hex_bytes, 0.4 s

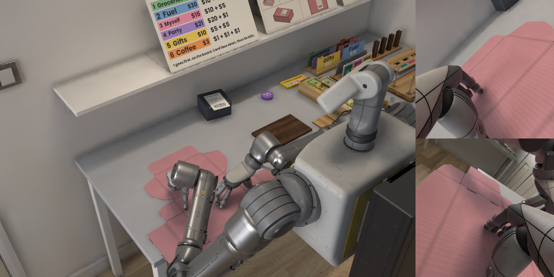R 67 1182 1100, -3 100 0, -94 -3 -35, 104, tips 9 -11 133, 25 112 135, 6 116 135, -11 113 131. L -126 1183 1133, -1 100 1, 36 1 -93, 71, tips 9 9 133, 16 -109 135, 7 -47 80, -11 -43 71. Base. Camera 1198, -2 63 77, 100 3 0

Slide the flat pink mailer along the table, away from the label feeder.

8347F97F37EB8077F91988027DA7ED8008008007F87E37FE8008008007B27D26098008008005F47FF7D88097F57E37F88008008008008008007FC800801
